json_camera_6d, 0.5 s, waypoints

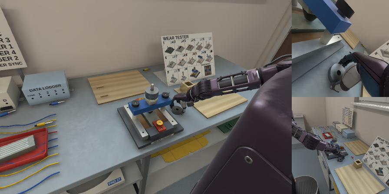R 158 63 759, -7 79 61, -64 -51 58, 49, tips 12 7 105, 20 69 105, 5 68 105, -8 34 55, -18 32 50. Base. Camera 514, 7 -79 -61
{"arm": {"position": [0.158, 0.063, 0.759], "rotation": [-0.765, 0.350, -0.540, -0.640, -0.506, 0.578], "gripper": 0.049, "thumb": [0.012, 0.007, 0.105], "index": [0.020, 0.069, 0.105], "middle": [0.005, 0.068, 0.105], "ring": [-0.008, 0.034, 0.055], "little": [-0.018, 0.032, 0.050]}, "base": [0.000, 0.000, 0.000]}

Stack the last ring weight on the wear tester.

{"arm": {"position": [0.160, 0.046, 0.746], "rotation": [-0.765, 0.350, -0.541, -0.640, -0.505, 0.578], "gripper": 0.031, "thumb": [0.014, 0.034, 0.100], "index": [0.019, 0.055, 0.103], "middle": [0.005, 0.056, 0.102], "ring": [-0.008, 0.034, 0.050], "little": [-0.017, 0.034, 0.045]}, "base": [0.000, 0.000, -0.001]}
